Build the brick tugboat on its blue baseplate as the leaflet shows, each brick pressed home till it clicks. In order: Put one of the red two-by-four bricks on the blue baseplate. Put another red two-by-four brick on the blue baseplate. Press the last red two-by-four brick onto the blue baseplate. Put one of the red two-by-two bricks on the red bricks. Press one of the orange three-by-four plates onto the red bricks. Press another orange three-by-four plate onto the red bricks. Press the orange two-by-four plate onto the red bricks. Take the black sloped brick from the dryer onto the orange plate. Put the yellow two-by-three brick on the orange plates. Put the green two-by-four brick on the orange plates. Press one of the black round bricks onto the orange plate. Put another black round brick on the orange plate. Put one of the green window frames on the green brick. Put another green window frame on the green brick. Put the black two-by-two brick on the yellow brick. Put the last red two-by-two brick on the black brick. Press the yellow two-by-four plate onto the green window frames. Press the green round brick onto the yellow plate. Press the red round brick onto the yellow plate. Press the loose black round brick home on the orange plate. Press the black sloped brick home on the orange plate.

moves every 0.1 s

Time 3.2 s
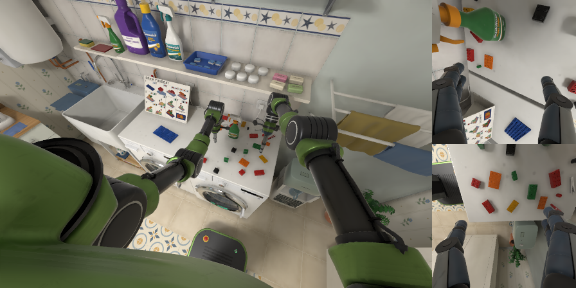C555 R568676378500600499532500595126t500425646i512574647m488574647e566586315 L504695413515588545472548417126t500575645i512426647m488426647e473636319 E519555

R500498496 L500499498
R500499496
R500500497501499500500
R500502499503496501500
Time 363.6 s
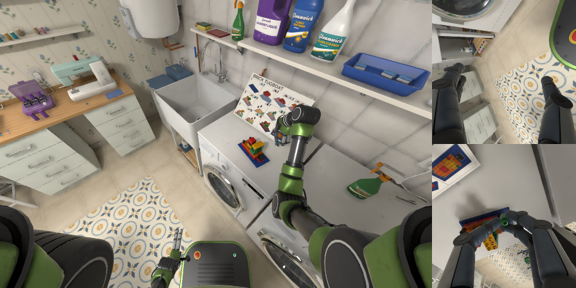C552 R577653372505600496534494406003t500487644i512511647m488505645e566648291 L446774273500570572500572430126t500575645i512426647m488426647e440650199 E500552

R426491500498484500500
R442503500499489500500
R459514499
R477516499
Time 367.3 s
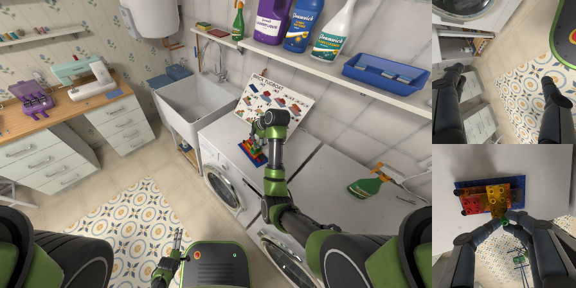C552 R554659373505600495548493413003t500487644i512511646m488505645e557650288 L446774273500570572500572430126t500575645i512426647m488426647e440650199 E500552

hold
R500499499
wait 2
R499500499499500499500
R499500499499500498500
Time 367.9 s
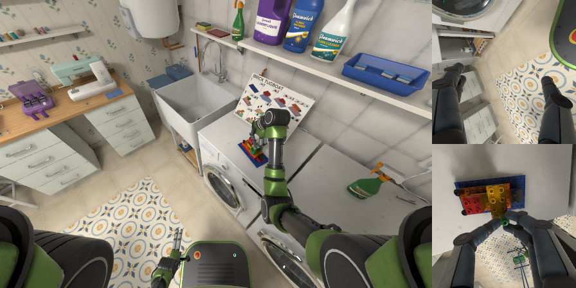C552 R554659373505600495548493413003t500487644i512511646m488505645e557650289 L446774273500570572500572430126t500575645i512426647m488426647e440650199 E500552

R499502499
R500502499
R500503499
R500502499
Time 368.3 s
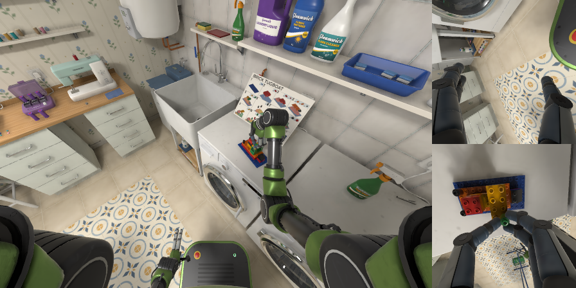C552 R554659373507600494548491413003t500487644i512511646m488505645e557650289 L446774273500570572500572430126t500575645i512426647m488426647e440650199 E500552

R500503499
hold
hold
hold
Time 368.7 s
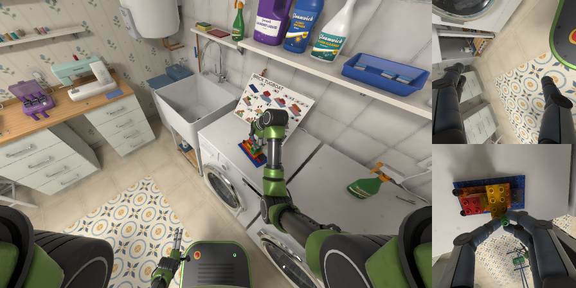C552 R553660373507600494548492413003t500488644i512511646m488505645e557650289 L446774274500569572500572431126t500575645i512426647m488426647e440650199 E500552

R501499499
R501497499
hold
R500497499
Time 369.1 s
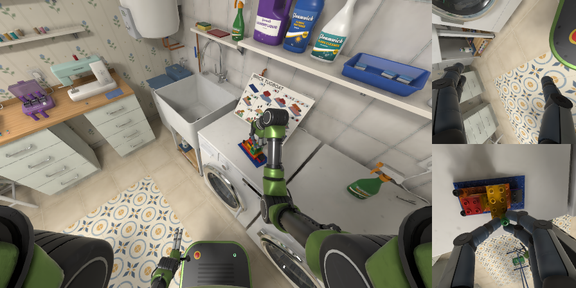C552 R554659373507600494548491413003t500488644i512511646m488505645e557650289 L446774273500570572500572430126t500575645i512426647m488426647e440650199 E500552

hold
hold
hold
R500500499502500501500
R501500499503500502500
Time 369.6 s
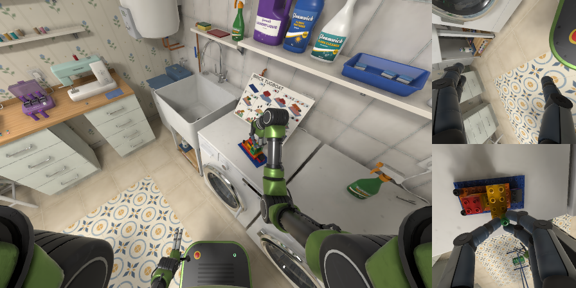C552 R553659373507600494548492413003t500488644i512511646m488505645e557650289 L446774273500570572500572430126t500575645i512426647m488426647e440650199 E500552

hold
hold
hold
hold
R499500500500500501500
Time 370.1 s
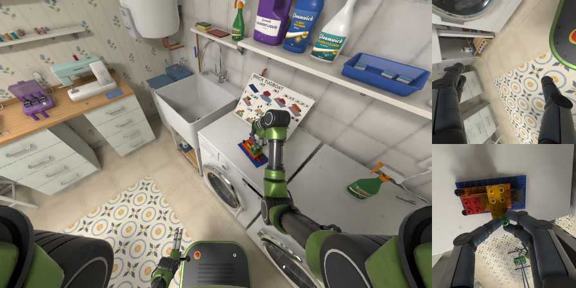C552 R554659373505600496548494412003t500488644i512511646m488505645e557650288 L446774273500570572500572430126t500575645i512426647m488426647e440650199 E500552

hold
R500502499
R500503499
R500503499
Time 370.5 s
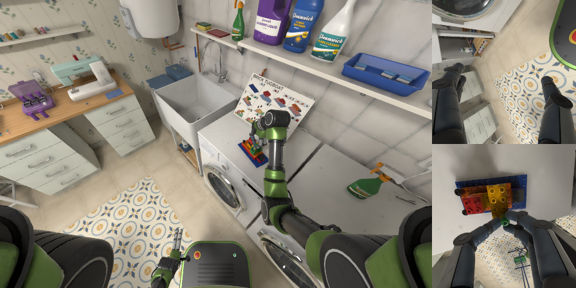C552 R554659373504600497548495412003t500488644i512511646m488505645e557650287 L446774273500570572500572430126t500575645i512426647m488426647e440650199 E500552

hold
hold
R500501499t500505498i500490496m500500501
R500500499t500502499i500497499m500500501
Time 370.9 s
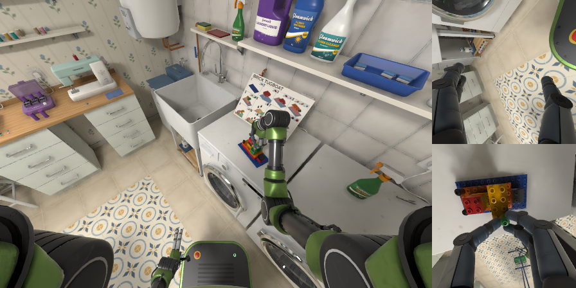C552 R554660373504600497548495412003t500488644i512511646m488505645e557650288 L446774274500570572500572430126t500575645i512426647m488426647e440650199 E500552

R500499499t500499500i500501500m500501500
R501498499t500498500i500502500m500502499
R501496499t500497500i500503500m500504500
R501491499t500496500i500504500m500506500
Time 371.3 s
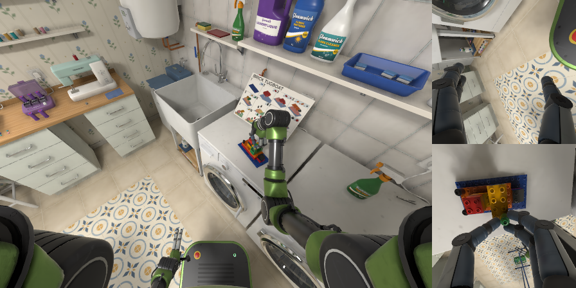C552 R554659373504600496548495412008t500485644i512514647m488506645e557650288 L446774273500570572500572430126t500575645i512426647m488426647e440650199 E500552

R501485497t500493501i500506500m500512501
R502480495498500499500t500495501i500504500
R506483490495499498500t500498501
R509490486491499497500m500504501
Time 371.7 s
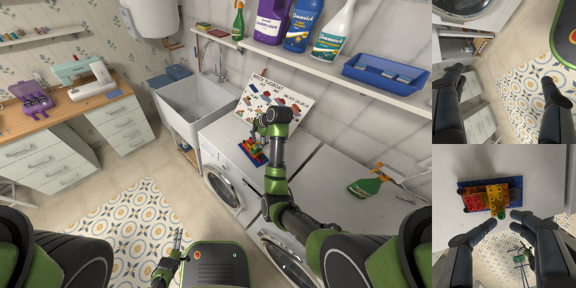C552 R554654372505600495548493413021t500480645i512518647m488517646e558649290 L446774273500570572500572430126t500575645i512426647m488426647e440650199 E500552

R508498487
R505503492
R502506496
R500507498
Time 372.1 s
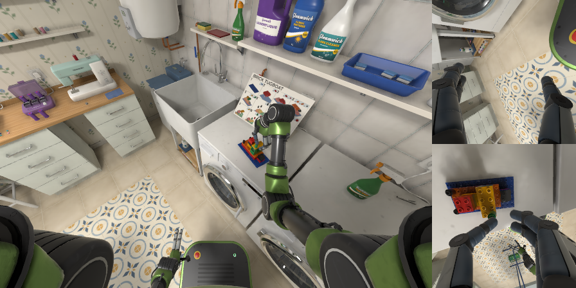C552 R556654368507599488549486414021t500481645i512519647m488519647e558648291 L446774273500570572500572430126t500575645i512426647m488426647e440650199 E500552

R500508499t500499500
R500508500
Rt500497501
R501505499
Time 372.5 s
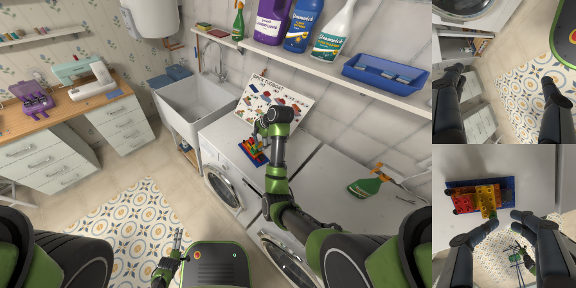C552 R556655369507599489549487414018t500483644i512519647m488519647e558649291 L446774274500569572500572431126t500575645i512426647m488426647e440650199 E500552

R501499498t500495502
R501493498t500494503
R501492499
hold
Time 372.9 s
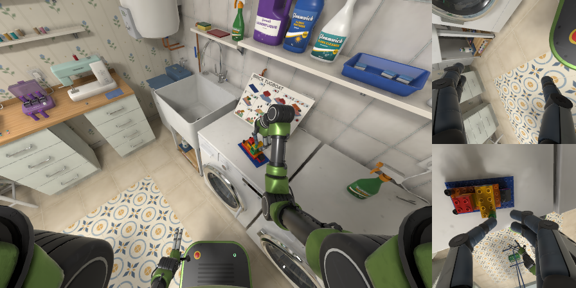C552 R556654368507599488549487414023t500478646i512519647m488519647e558648291 L446774273500570572500572430126t500575645i512426647m488426647e440650199 E500552

Rt500501499
Rt500502499
hold
R500498499t500498500i500503500m500503500
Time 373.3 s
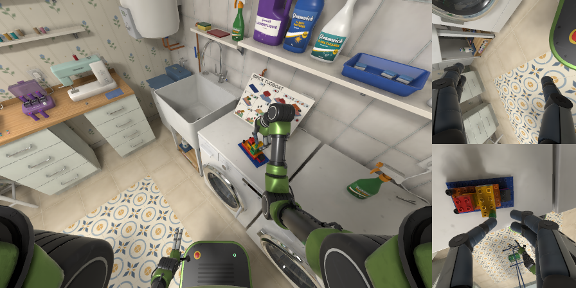C552 R556653368507599488549486414022t500479646i512519647m488519647e558648291 L446774273500570572500572430126t500575645i512426647m488426647e440650199 E500552

R500494499
R502488498i500503500
R510479490503501501500
R521475481506503501500
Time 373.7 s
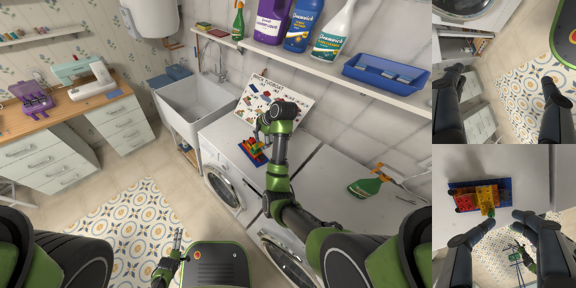C552 R558649367507599490548488413028t500477646i512522647m488522647e559647292 L446774273500570572500572430126t500575645i512426647m488426647e440650199 E500552

R537482466508507501500
R550494455508510501500
R560506447505513501500
R563511444503515501500
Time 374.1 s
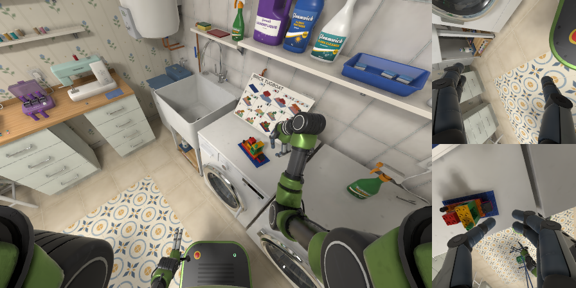C552 R575647353504600498538497407028t500477646i512522647m488522647e564653282 L446774274500569572500572431126t500575645i512426647m488426647e440650199 E500552

R564513443501517500500
R564513443500518500500
R564513444499519500500
R564514444498520500500
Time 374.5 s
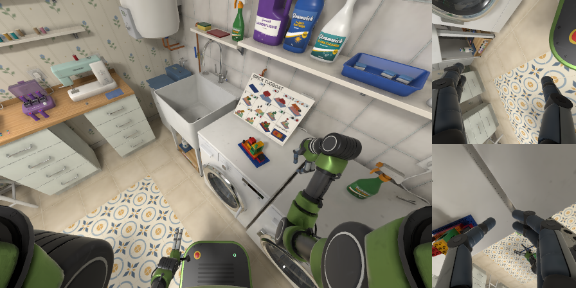C552 R597651334503600498517498402028t500477646i512522647m488522647e569657268 L446774274500570572500572430126t500575645i512426647m488426647e440650199 E500552

R564514444498520500500
R564514444497521501500
R565513445497521501500
R567513447496521502500
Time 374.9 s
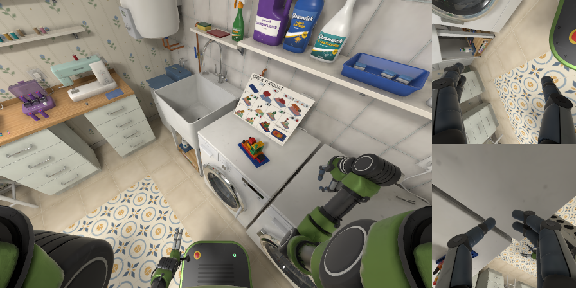C552 R618656315500600495493495400028t500477646i512522647m488522647e571659259 L446774274500569572500572431126t500575645i512426647m488426647e440650199 E500552

R569513450498521501500
R571513452499522500500
R574513456501522499500
R576512461501522498500
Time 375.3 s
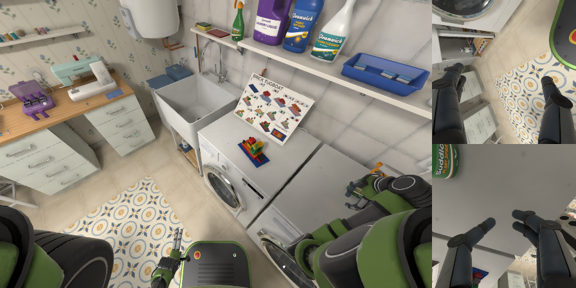C552 R642661299497600495468495405028t500477646i512522647m488522647e577658255 L445774274500569572500572431126t500575645i512426647m488426647e440650199 E500552

R579511468501522498500
R582509477501521498500
R584508489501520498500
R586507499501519498500
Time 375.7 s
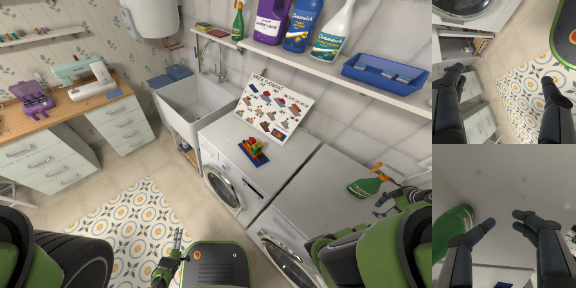C552 R670664292497600497446496416028t500477646i512522647m488522647e590654255 L445774274500569572500572431126t500575645i512426647m488426647e440650199 E500552

R586506506501517497500
R586506508501516497500
R584508507501513497500
R582511505501511498500
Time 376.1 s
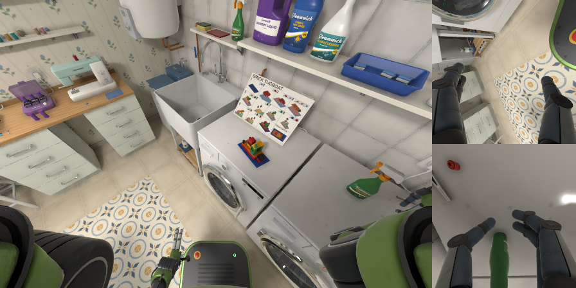C552 R699667294498600499432498427028t500477646i512522647m488522647e608644259 L445774274500569572500572431126t500575645i512426647m488426647e439650199 E500552

R575512503
R566512502
R553510501
R542508500
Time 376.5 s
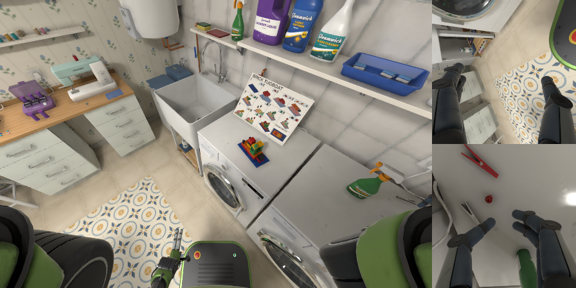C552 R720672295498600499429498430028t500477646i512522647m488522647e624629261 L445774274500569572500572431126t500575645i512426647m488426647e439650199 E500552

R532506501
R525504501
R515502501
hold
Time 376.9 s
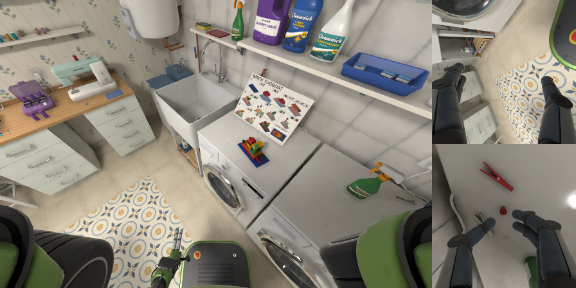C552 R729673295499600499429499429028t500477646i512522647m488522647e632618262 L445774274500569572500572431126t500575645i512426647m488426647e439650199 E500552

R501499500
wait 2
R499499500
hold
R499506501
R499519502501501499500
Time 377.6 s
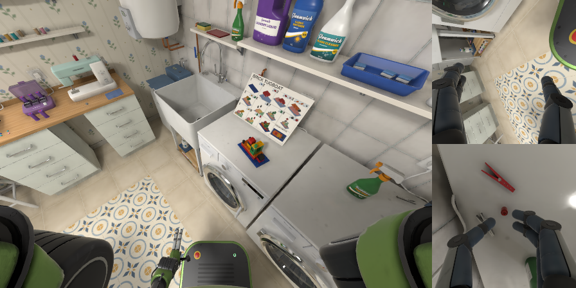C552 R729674295499600499429499429028t500477646i512522647m488522647e633617262 L445774274500569572500572431126t500575645i512426647m488426647e439650199 E500552

R499528503
R499529502
R499521501500500499500
hold
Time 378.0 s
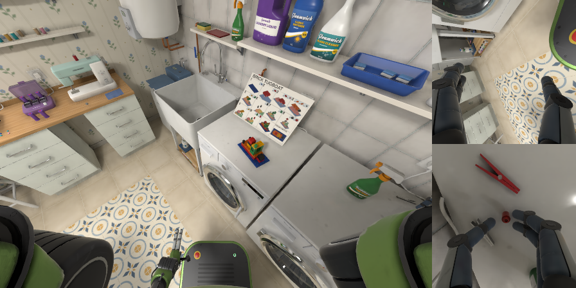C552 R729683296500600500428500430028t500477646i512522647m488522647e633617263 L445774274500569572500572431126t500575645i512426647m488426647e439650199 E500552

hold
hold
hold
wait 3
R498498500
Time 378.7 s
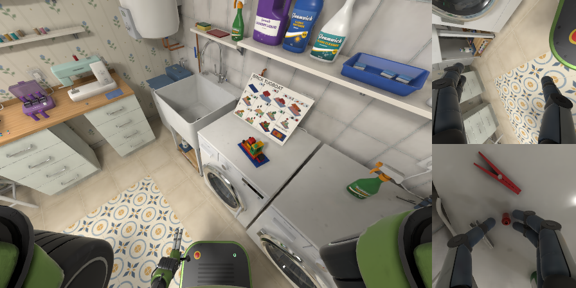C552 R729684296500600500429500430028t500477646i512522647m488522647e633617263 L445774274500569572500572431126t500575645i512426647m488426647e439650199 E500552

hold
hold
hold
Rt500505500i500496500m500495500
Rt500506500i500495500
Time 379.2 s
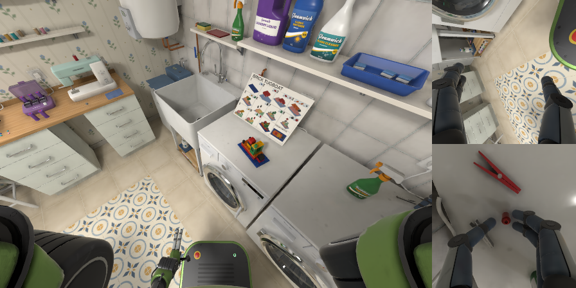C552 R729684296500600500429500430024t500479646i512520647m488520647e633617263 L445774274500569572500572431126t500575645i512426647m488426647e439650199 E500552

Rt500506500i500495500m500495500
Rt500506500i500495500m500495500
Rt500506500i500495500m500495500
Rt500506500i500495500m500495500
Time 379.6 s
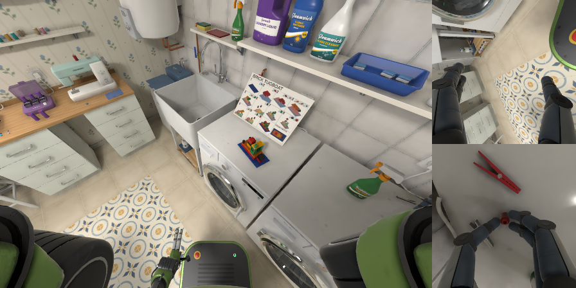C552 R729684296500600500429500430011t500486646i512515647m488514647e633617263 L445774274500569572500572431126t500575645i512426647m488426647e439650199 E500552

Rt500506500i500495500m500494500
Rt500501500i500499500m500494500
Rt500500499m500494500
Rm500494500
